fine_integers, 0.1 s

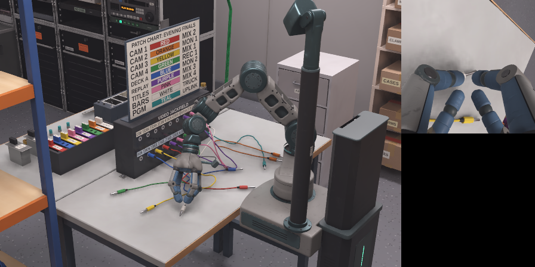R 353 245 899, -26 52 -81, 38 83 41, 22, tips 0 -20 157, 21 0 158, 0 20 157, -21 0 157. Base. Camera -863 1605 2016, 58 -69 -43, -77 -64 0
35328,24520,89886,-4436,-26565,-7062,2168,0,-2049,15728,2078,0,15772,0,2019,15730,-2093,0,15734,0,0,0

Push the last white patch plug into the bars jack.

35280,24518,88531,-4474,-26552,-7129,2164,0,-2047,15730,2062,0,15747,0,2013,15734,-2113,0,15717,-9,0,-3
